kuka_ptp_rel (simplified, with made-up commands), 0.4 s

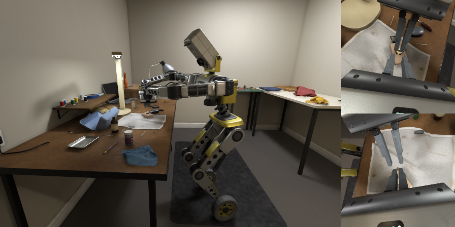R joints 103 57 -114 84 -43 66 -79, 487 -237 119, -1 62 -79, 100 2 1, 5. L joints 86 0 -92 67 -73 46 -30, 484 -197 118, 3 -69 -72, -100 -3 -1, 20. Torso joints 295. Base. Camera 550 1095 424, -19 -94 -28, -98 20 0

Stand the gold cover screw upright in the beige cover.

R: PTP_REL {A1 2.65, A2 -3.77, A3 -1.74, A4 -1.81, A5 -6.79, A6 4.90, A7 -0.95}
R: GRIP(0.0)
L: PTP_REL {A1 0.38, A2 6.25, A3 -8.27, A4 14.00, A5 -14.48, A6 -20.28, A7 22.56}
L: GRIP(83.0)
SET_torso({t1 -1.3})
